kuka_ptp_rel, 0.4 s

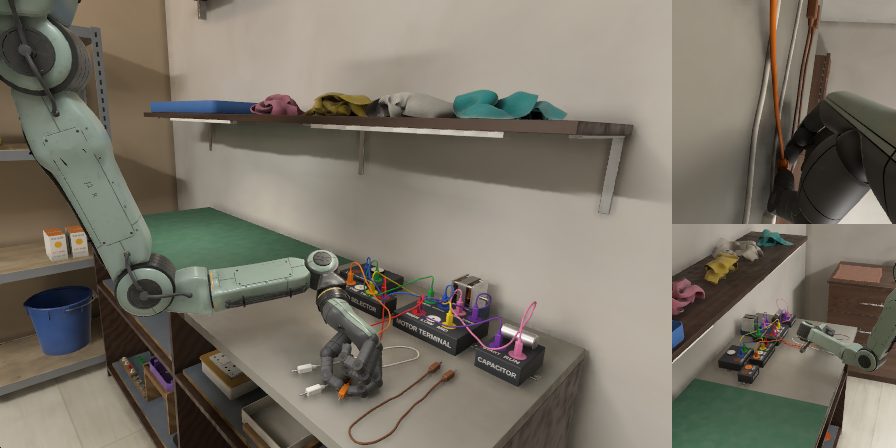R joints 23 12 84 117 91 -163, 403 -369 7, -73 -36 -58, 44 -90 0, 0, tips 22 43 128, 24 69 131, 8 52 82, -13 48 73. Torso joints 614. Base. Camera -25 -810 468, 65 72 -25, 75 -66 3

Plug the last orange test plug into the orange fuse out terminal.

PTP_REL {A1 -1.95, A2 -3.01, A3 12.25, A4 0.81, A5 0.67, A6 2.88}
SET_thumb({thumb_x 0.9, thumb_y 2.2, thumb_z -1.6})
SET_index({index_x 1.2, index_y -2.7, index_z -1.3})
SET_middle({middle_x 0.0, middle_y 0.5, middle_z -4.0})
SET_ring({ring_x 0.0, ring_y 1.4, ring_z -3.8})
